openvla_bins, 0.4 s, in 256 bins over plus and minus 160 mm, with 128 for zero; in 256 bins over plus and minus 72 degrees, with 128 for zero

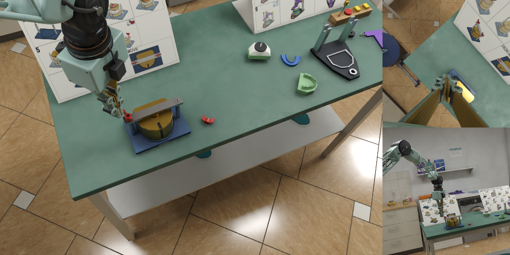R -201 -47 820, -1 49 87, 44 -78 45, 0. Camera 832, 1 -49 -87

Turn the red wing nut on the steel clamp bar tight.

159 120 133 128 128 128 0
